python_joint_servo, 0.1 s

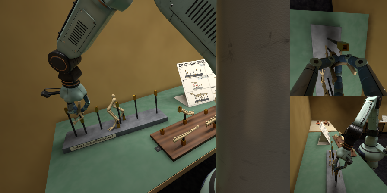R joints -37 29 91 -25 35 88, 521 340 148, 39 8 -92, 77 -57 28, 6, tips 0 -8 145, 8 5 145, -14 7 146. Torso joints 284. Base. Camera -91 310 408, 82 -43 -39, -50 -86 -9
arm.servo_j([-0.642, 0.509, 1.582, -0.431, 0.611, 1.528])
arm.gripper.move(0.006)
arm.move_thumb(0.000, -0.008, 0.145)
arm.move_index(0.008, 0.005, 0.145)
arm.move_middle(-0.014, 0.007, 0.146)
torso.move(0.284)
base.move(0.000, 0.000, 0.000)

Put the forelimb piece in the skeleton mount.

arm.servo_j([-0.641, 0.511, 1.581, -0.430, 0.610, 1.528])
arm.gripper.move(0.000)
arm.move_index(0.007, 0.005, 0.145)
arm.move_middle(-0.013, 0.006, 0.145)
